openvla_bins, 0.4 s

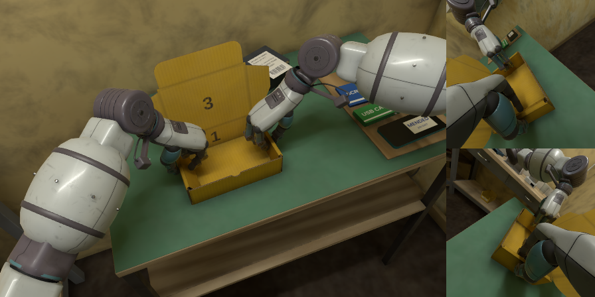R 112 -18 855, 6 54 84, -94 31 -14, 4, tips 21 43 153, 30 67 155, 6 68 155. L -92 44 831, -11 59 80, -90 28 -33, 9, tips 21 -35 152, 24 -74 152, 9 -54 90. Base. Camera 710, -10 -63 -77

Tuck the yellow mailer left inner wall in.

128 128 128 128 128 128 0 128 128 128 128 128 128 128 128 128 124 131 130 131 130 120 0 129 119 125 129 132 127 128 128 124 128 128 128
